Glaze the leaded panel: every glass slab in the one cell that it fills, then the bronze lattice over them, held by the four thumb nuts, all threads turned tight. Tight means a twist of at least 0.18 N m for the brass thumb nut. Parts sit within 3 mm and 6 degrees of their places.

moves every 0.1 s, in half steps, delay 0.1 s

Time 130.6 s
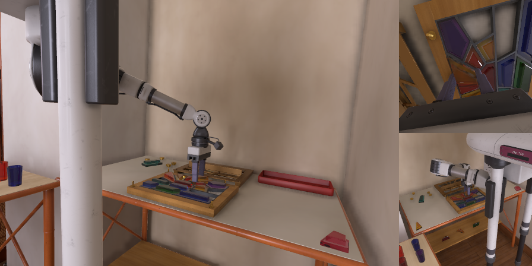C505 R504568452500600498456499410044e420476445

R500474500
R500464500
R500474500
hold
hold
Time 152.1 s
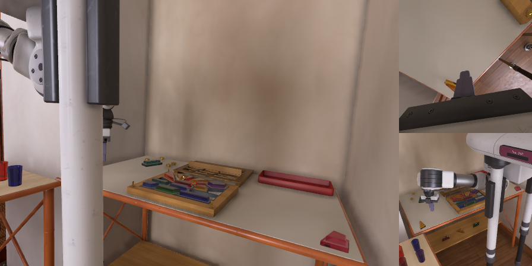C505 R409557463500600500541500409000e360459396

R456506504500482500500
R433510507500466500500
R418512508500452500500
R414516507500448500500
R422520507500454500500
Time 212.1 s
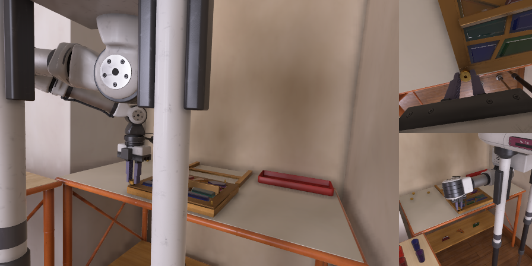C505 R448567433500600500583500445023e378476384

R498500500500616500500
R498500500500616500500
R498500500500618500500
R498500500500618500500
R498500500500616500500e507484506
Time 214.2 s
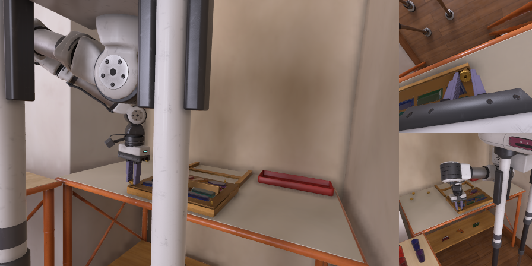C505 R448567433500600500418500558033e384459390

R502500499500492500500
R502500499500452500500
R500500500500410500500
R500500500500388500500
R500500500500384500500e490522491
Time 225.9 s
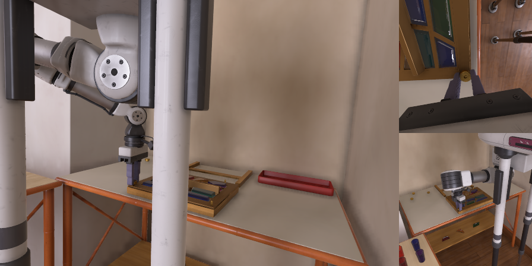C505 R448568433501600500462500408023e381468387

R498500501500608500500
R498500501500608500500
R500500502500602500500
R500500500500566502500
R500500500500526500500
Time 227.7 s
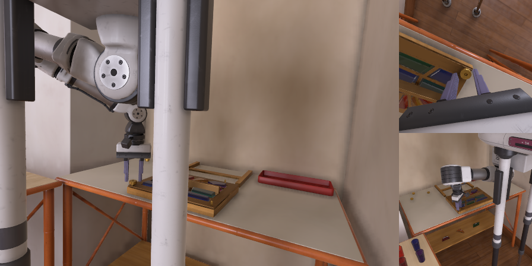C505 R448564433501600500402500479034e383462388

R552454551500456500500
R565474564500432500500
R567490565500412500500
R567498565500402500500
R567500565500400500500
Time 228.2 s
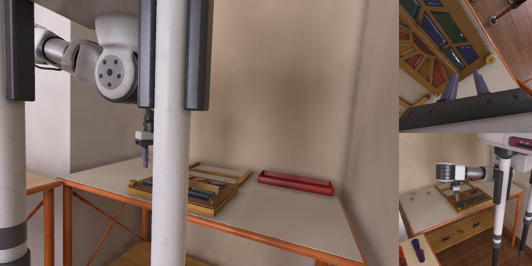C505 R462556447500600500428500431034e388463401

R567502565502400500500
R565500564502400500500
R565498563502400499500
R567500565502400499500
R567500565500400498500
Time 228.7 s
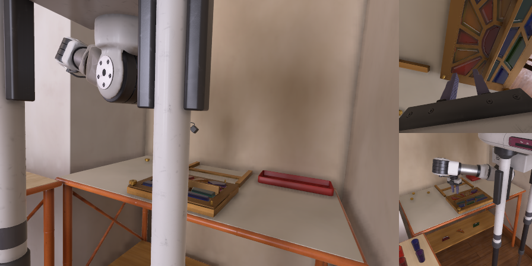C505 R479556464500600500511500401034e403465422

R567500565500400498500
R565498564502400500500
R565500563502402500500
R565500563500402500500
R565500564500400498500
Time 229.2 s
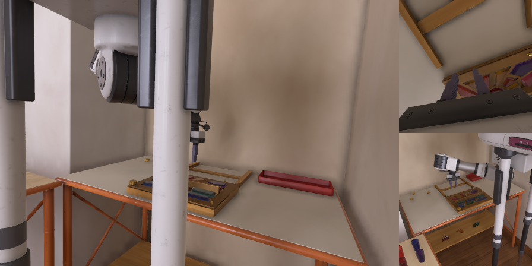C505 R497556481500600500585500447034e421467436

R568498567502404499500
R572498570502412500500
R565498563500440500500
R552500551500470500500
R529500527
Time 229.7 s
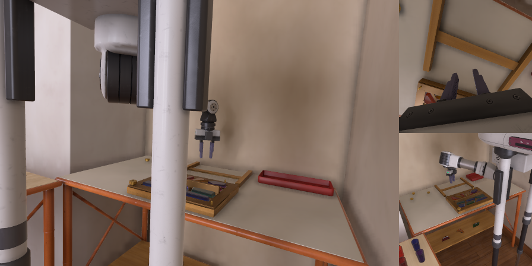C505 R514556499500600499599500516034e443471446

R510500511502498499500
hold
hold
B500501500
B503505503
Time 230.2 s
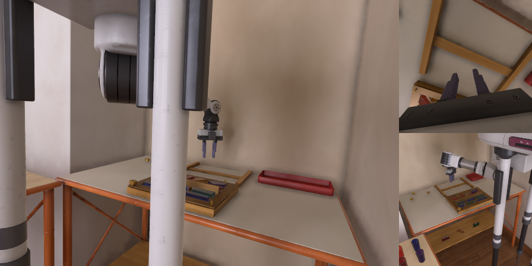C505 R517556501501600500598500518034e447472447

B509513509
B516523516
B521531521
B524535525
B525537526
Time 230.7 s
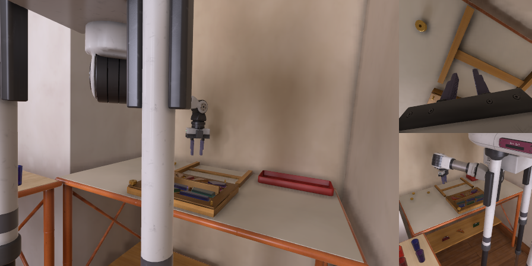C505 R499556514500600500597500523034e435472455

B523535525
B520531521
B516524517
B511515511
hold
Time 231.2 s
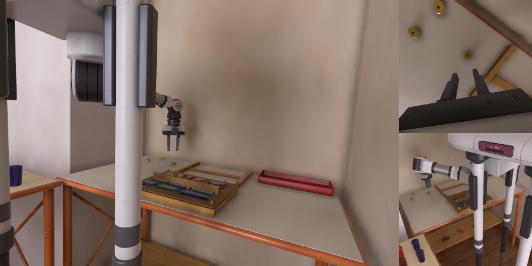C505 R469556533501600500595499531034e409472469

hold
hold
hold
hold
hold
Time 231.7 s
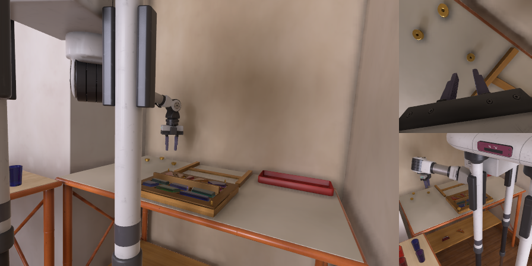C505 R469556533501600500595499531034e407472470

hold
R509512514500500500503
R518526527
R520542529
R515548524
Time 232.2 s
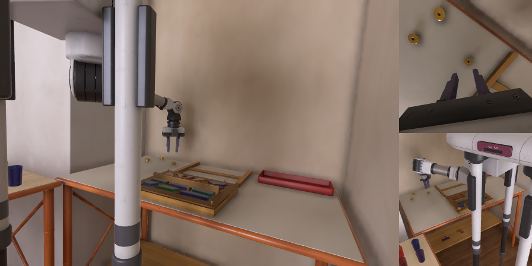C505 R471559537501600500595500531037e410475472

R509548514
R504542507
R501524502
R500508500
hold
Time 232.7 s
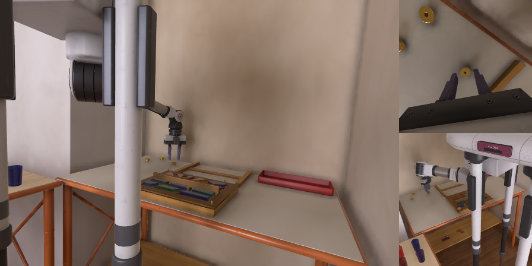C505 R472569540500600500595500531037e415483474

hold
R500512498
R501524496
R501528496
R500524498
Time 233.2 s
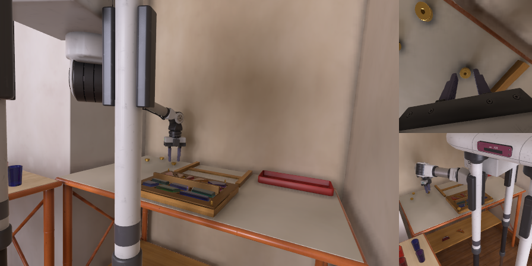C505 R472572539501600500595499531037e415484474

R500514500
hold
R500500500
R500500500500500502463
hold
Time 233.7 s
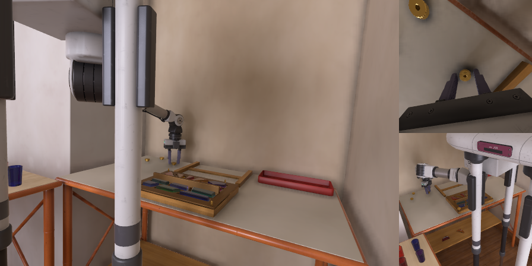C505 R472575539500600500595500531037e416486474

hold
hold
hold
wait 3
R500472500
R499444496500498500500
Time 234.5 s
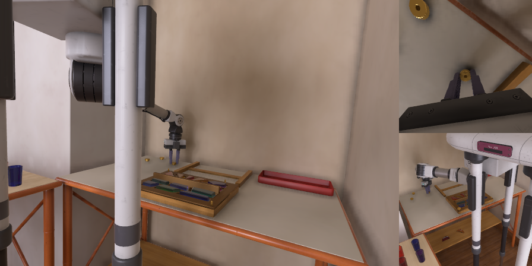C505 R472575539500600500595500531023e416486474

R500422484500486500500
R500422465500472500500
R499440436500458500500
R497468409498446500500
R498488395498440500500
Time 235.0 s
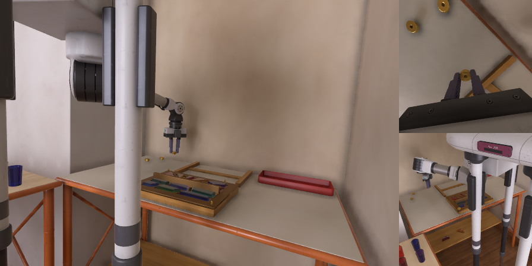C505 R472558532500600500588500548023e410472471

R499498391498438500500
R497502388498438500500
R498502387498440500500e463470475
R500500387498440500500e460484476
R498500393498444500500e470482479
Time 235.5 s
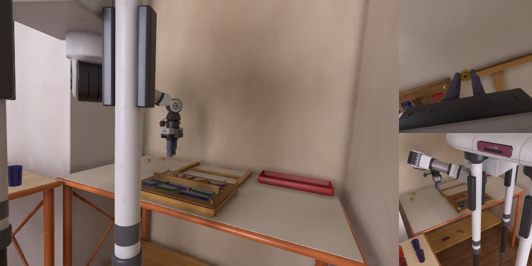C505 R472556503500600500549500587023e399460464

R499502407498462500500e477488484
R500502428500480500500e474508490
R499502461e481516495
R499500487e490514500
R500500498498500500500e498506501
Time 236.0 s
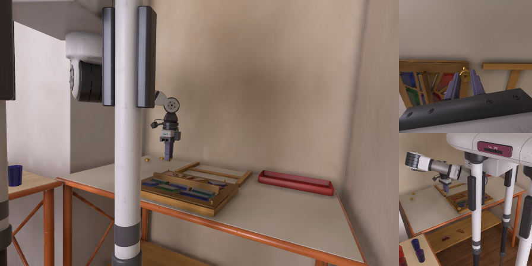C505 R472557482500600500522500598023e392459460

hold
hold
R500514500
R500528498
R501532496
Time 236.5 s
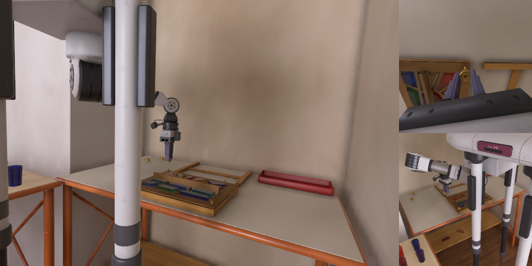C505 R472558482500600499521501598023e392461461

R502528499
R500524498
R500520500
R500518500
R500518500
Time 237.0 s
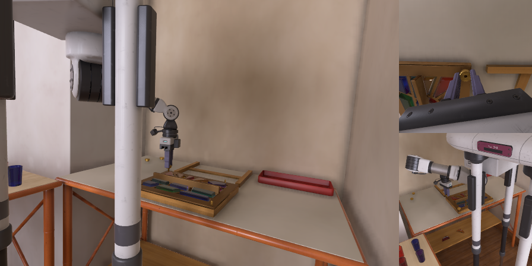C505 R472565481500600499522501598023e393465462

hold
R498504500
hold
hold
R498504500500546500500
R498504500500594500500
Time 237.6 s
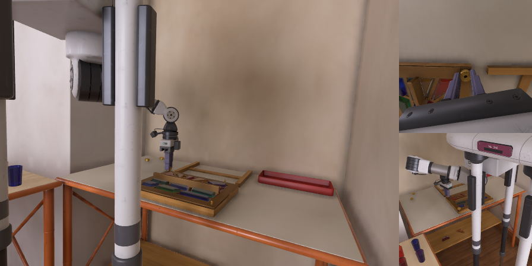C505 R472566481500600499522501598023e393466463

R498504500500616500500
R498504500500618500500
R498504500500618500500
R498504500500618500500
R498504500500618500500
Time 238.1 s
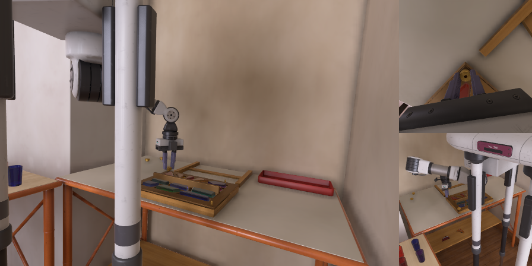C505 R472566481500600499592500539023e393467463

R498504500500618500500
R498504500500618500500
R498504500500618500500
R498504500500618500500
R496502499500618500500
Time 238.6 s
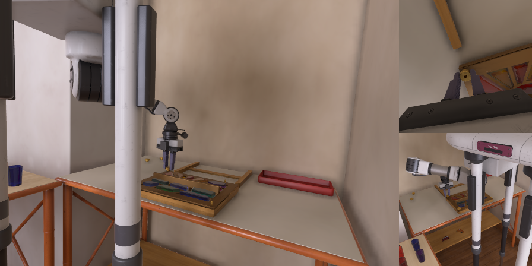C505 R472567481500600500579500438023e393467463

R496502499502618500500
R496502499502618500500
R496502501500618502500
R498502501500618502500
R498502501501618502500
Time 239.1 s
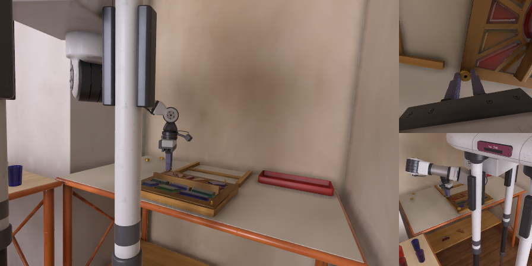C505 R472567481501600500485500401023e392468463

R498502501501618502500
R498502501501618502500
R498502501500618500500
R498502501500618500500
R498502501502618500500
